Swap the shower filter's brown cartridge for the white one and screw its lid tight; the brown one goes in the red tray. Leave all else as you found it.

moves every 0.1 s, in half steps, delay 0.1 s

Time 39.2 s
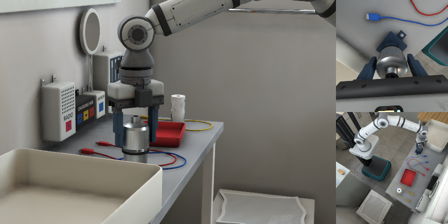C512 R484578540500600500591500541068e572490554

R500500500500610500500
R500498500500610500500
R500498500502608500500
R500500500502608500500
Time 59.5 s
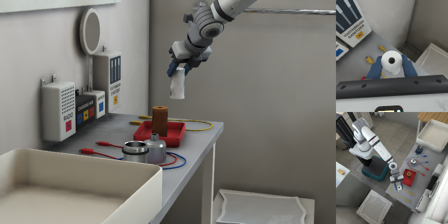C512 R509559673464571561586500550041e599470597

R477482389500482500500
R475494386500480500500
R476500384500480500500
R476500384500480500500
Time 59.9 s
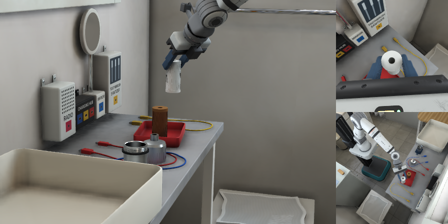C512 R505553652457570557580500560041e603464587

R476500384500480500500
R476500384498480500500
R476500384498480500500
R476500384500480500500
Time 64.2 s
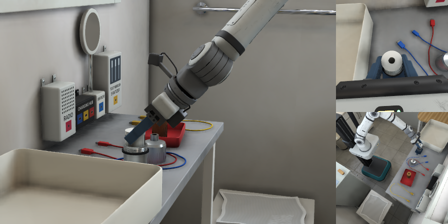C512 R482576541432571518526500597041e589473548

hold
R500500500500500500500
hold
hold
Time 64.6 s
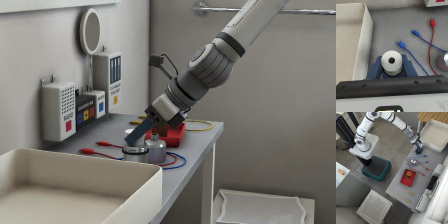C512 R482576541431570518526500597041e589473548

hold
R500500500500500500535
hold
hold
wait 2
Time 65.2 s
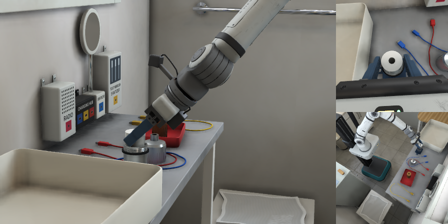C512 R482576541431571518526500597056e589473548

hold
hold
hold
R504494499
R519484496
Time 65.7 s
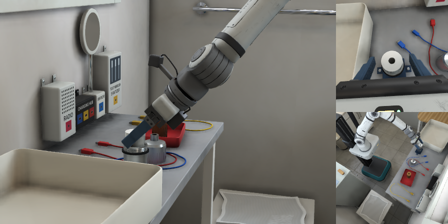C512 R482576541432571518526500597076e589473548

R536468495501500496500
R553452501500500492500
R555454520495502485500
R537480545493504474500
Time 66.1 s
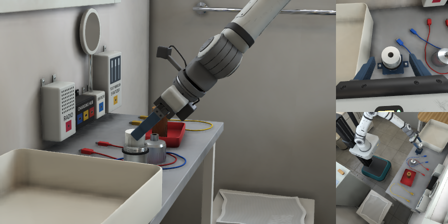C512 R488570540433572518526499597076e596468549

R515508565491504467500
R503524574490502463500
R502524578488502463500
R504520579488504463500
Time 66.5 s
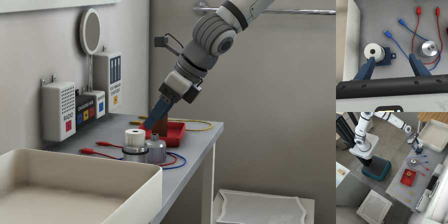C512 R493570552450585516529499596076e597466556

R502520576488504463500
R504522577488502463500
R504520577488502463500
R503518574487504465500
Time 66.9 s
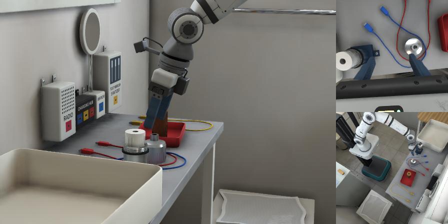C512 R494574568474596509531500595076e589471565

R502516568489504467500
R501512551491502476500
R503508533495502485500
R503502515
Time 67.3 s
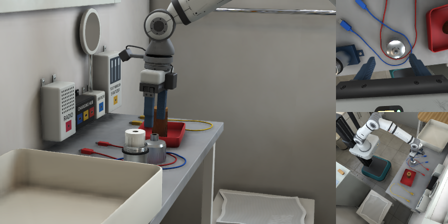C512 R494577582497600501533500595076e580480573

R501500504500500498500
hold
hold
R500516500
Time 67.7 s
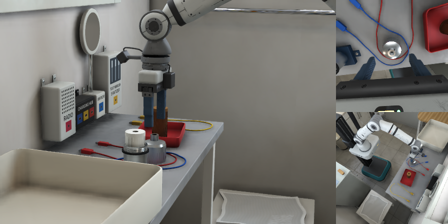C512 R494578584500600500533500594076e579481574

R500536500
R498562500
R498574500
R500574500
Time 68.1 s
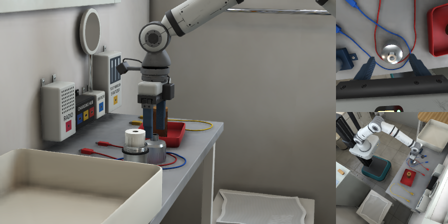C512 R494587584500600500533500594076e576484575

R500564500
R500548500
R500534500
R500518500
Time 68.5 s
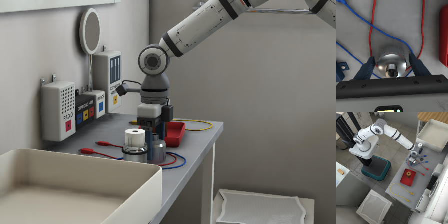C512 R494599584500600500533500594076e572490575

hold
hold
R500498500500500500472
hold
hold
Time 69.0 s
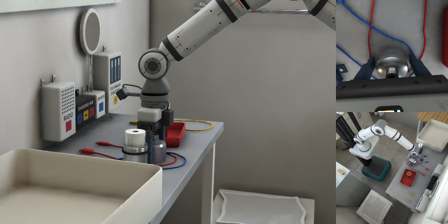C512 R494600584500600500533500594076e571491575

hold
hold
hold
R502496500
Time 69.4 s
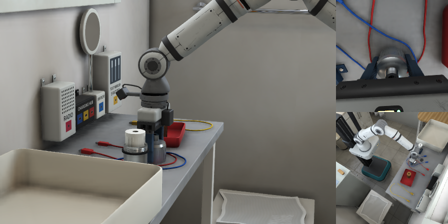C512 R494600584500600500533500594057e571491575

R502482500
R500460500
R500430500
R500410498
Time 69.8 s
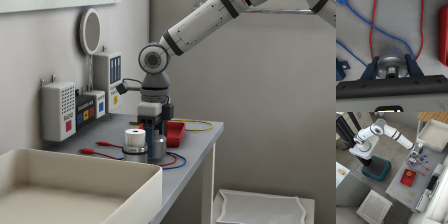C512 R494595584500600500533500594057e572489575

R498398489
R495398476500496498500
R490410453500492498500
R485428429500488500500
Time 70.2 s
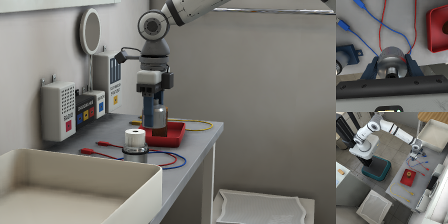C512 R493575581500600500531500595057e578482573

R480452410500484500500
R478466401500482500500
R477476399500482500500
R477478399500482500500
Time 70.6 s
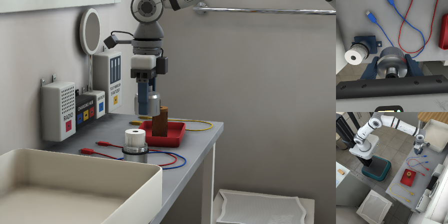C512 R489566562500600501520499598057e579481565

R479486399498484500500
R481498408498484500500
R487528438
R492552470500494502500
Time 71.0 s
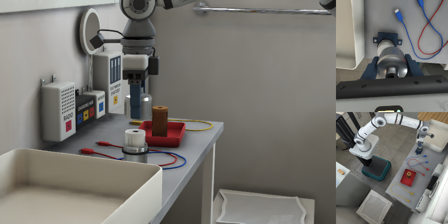C512 R485564543500600500509500600057e575486556

R498562491
R500554500
R502540500
R502526502
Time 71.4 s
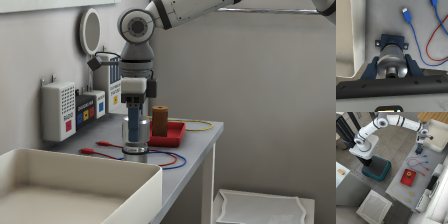C512 R484576540500600500507500600057e572489554

R502510500
R502502500500500498500
hold
hold
R502502500500546498500
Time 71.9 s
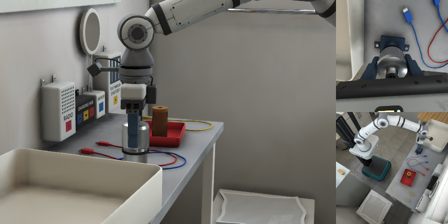C512 R484578540499600500507500600057e572491554

R502502500500592498500
R502502500500614498500
R502502500500616498500
R502502500502616498500
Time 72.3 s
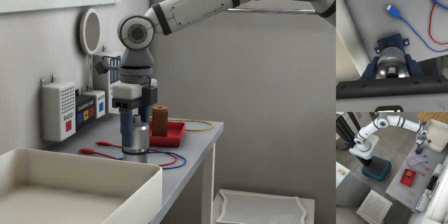C512 R484578541499600500555500584057e572491554

R502502498502616498500
R502502498502616498500
R502502498502618498500
R500502498502618498500
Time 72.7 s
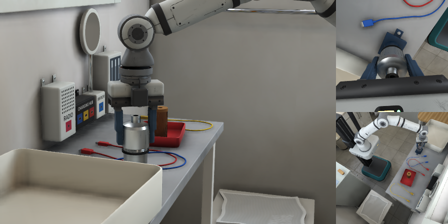C512 R484578541499600500599501516057e572490554

R500502498502616498500
R500502500502616498500
R500502500502616498500
R500502500502616498500
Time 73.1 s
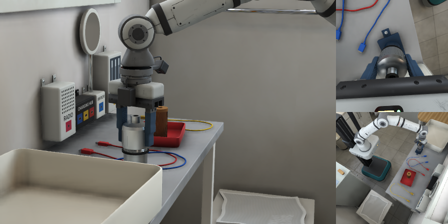C512 R484578541499600499579500438057e572490554

R500502500502616498500
R500502500502616498500
R500502500502616498500
R500502500502616498500
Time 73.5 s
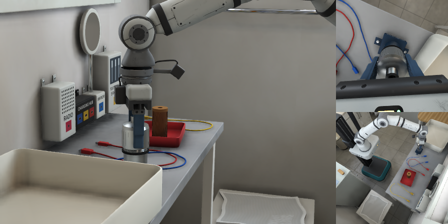C512 R484578540499600499508500400057e572490554

R500502502502618498500
R500502502502618498500
R500502502502616498500
R500502502500616498500
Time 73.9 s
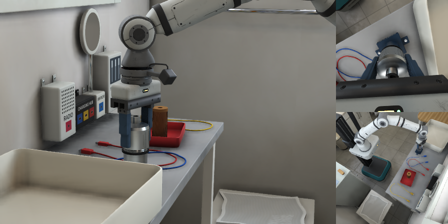C512 R484578540499600500432499427057e572490554

R500502502500616498500
R500502502500616498500
R502502502500616498500
R502502502500618498500
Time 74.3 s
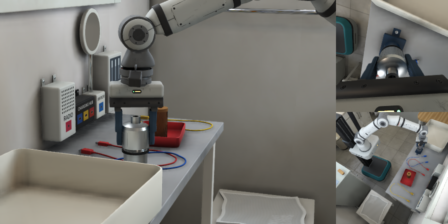C512 R484579540499600500400499499057e572490554

R502502502500618498500
R502502502500616498500
R502502502500610498500
R502502502500576498500
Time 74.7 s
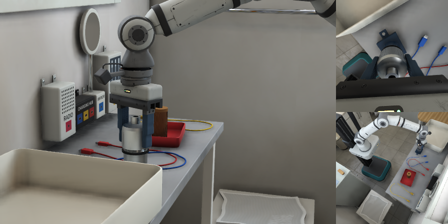C512 R484579540499600500432499573057e572490553

R502502502500536498510
R502502500500510498500
hold
R502502500
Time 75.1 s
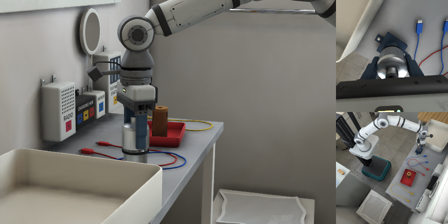C512 R484579540499600500462500592060e572491554

R502500500500492500500
R502500500500454500500
R500498500498412500500
R500498500498388500500
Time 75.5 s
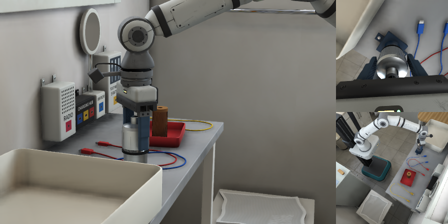C512 R484579540500600500451500587067e572491553

R500498500500382500500
R500500500500382500500
R500500500500382500500
R500500502498382498500
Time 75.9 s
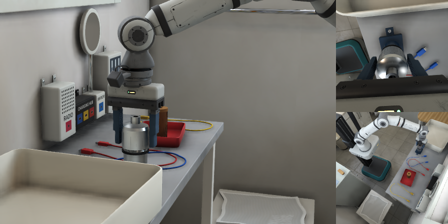C512 R484579540500600500403499524067e572491553

R500498500498382498500
R500500500498382500500
R502500500498382500500
R502500500500382500500
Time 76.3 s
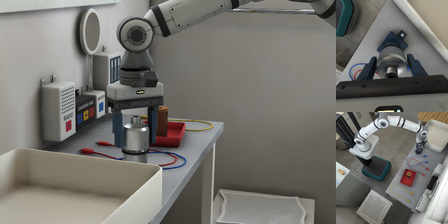C512 R484579540500600500417500444067e571491554

R500500500500382500500
R500500498500382500500
R500498500498384500500
R500498500498382500500
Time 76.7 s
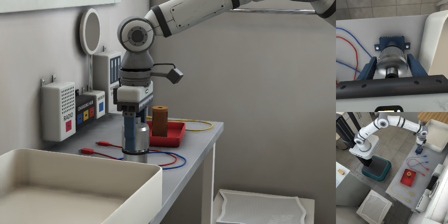C512 R484579541500600500486500401067e571491554

R500500500500382500500
R500500500500382500500
R500500500500382500500
R500498500498382500500
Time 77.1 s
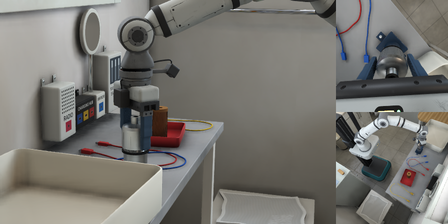C512 R484579540500600500564500423067e572491553

R502500500500382498500
R500500500500382500500
R500500500500390500500
R502498500498430500500
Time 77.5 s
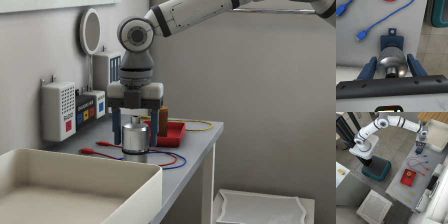C512 R484579540500600500600500496067e571491553

R502498500500472500500
R500500500
R500500500500500500481
R500500500
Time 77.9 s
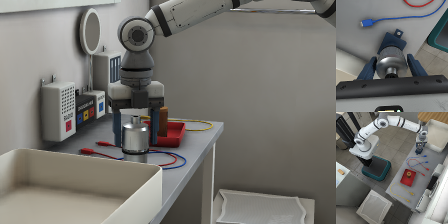C512 R484579541500600500596500527067e572491553

hold
hold
R500500500500508500500
R500500500500546500500
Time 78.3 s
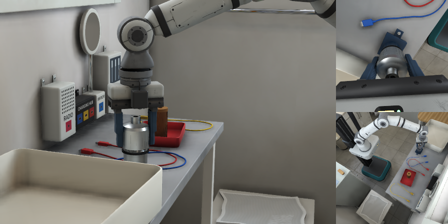C512 R484579540500600500596500527058e571491554

R500500500500590500500
R500500500502614500500
R500500500502618500500
R500500500502616500500
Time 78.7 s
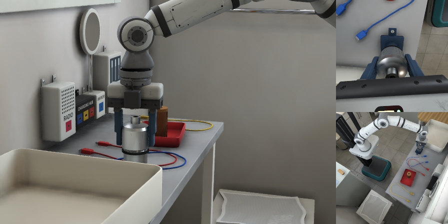C512 R484579540500600500597500476058e571491554

R500500500502616500500
R500500500502618500500
R500500500502618498500
R500500500502618498500
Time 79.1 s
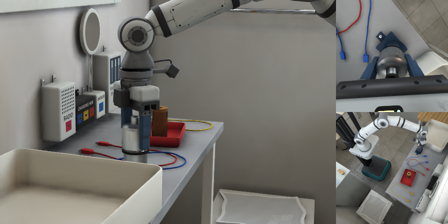C512 R484579540500600499548500412058e571491554

R500500500502618498500
R500500502502618498500
R500500502502618498500
R500500502502618498500
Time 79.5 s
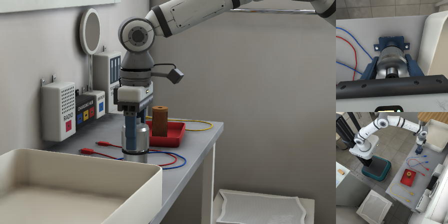C512 R484579540499600499467499406058e572491554

R500500502502618498500
R502500502503618497500
R502500502503618497500
R502500502503618497500
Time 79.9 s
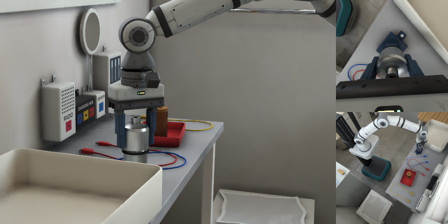C512 R484579540499600499408498461058e572490554

R502500502503618497500
R502500502503618497500
R502500502501618496500
R502500502500618498500
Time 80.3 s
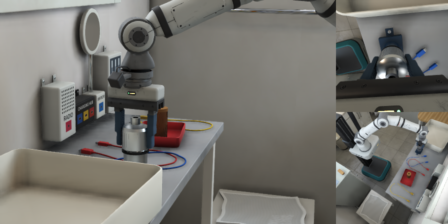C512 R484580540499600500409499543058e572490554

R502500500500610498500
R502500500500572498500
R502500500500530498500
hold
